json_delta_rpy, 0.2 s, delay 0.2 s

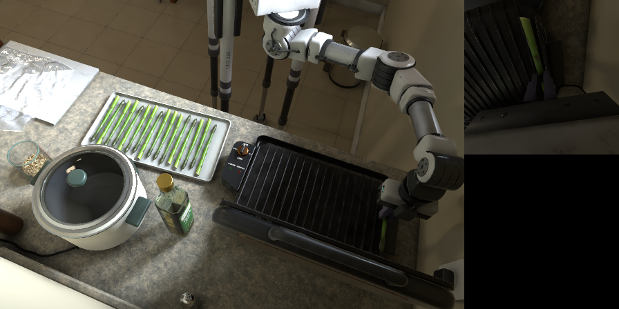R 861 80 1017, 5 -2 -100, 56 83 1, 9. Base. Camera 1008 -377 1756, -47 14 -87, 24 97 3

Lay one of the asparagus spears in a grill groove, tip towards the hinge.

{"arm": {"position": {"x": -1.1, "y": -1.7, "z": -4.3}, "rotation": {"roll": 0.0, "pitch": 0.0, "yaw": 0.2}, "grip": 0.08}}
